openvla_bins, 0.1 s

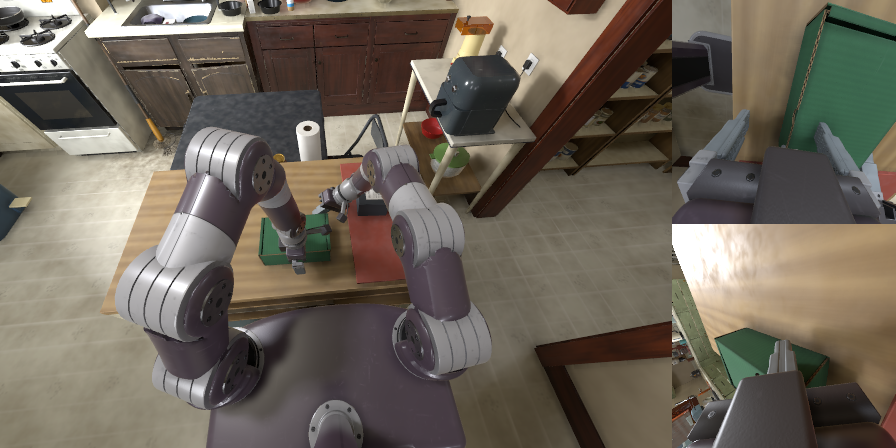R -70 -37 919, -67 41 62, 73 19 66, 0. L -112 98 795, -1 47 88, -10 -88 47, 94. Base. Head -6 58. Camera 1715, 0 -53 -85

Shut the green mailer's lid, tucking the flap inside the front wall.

128 128 128 128 128 128 0 128 128 128 128 128 128 255 128 128 128 128 128
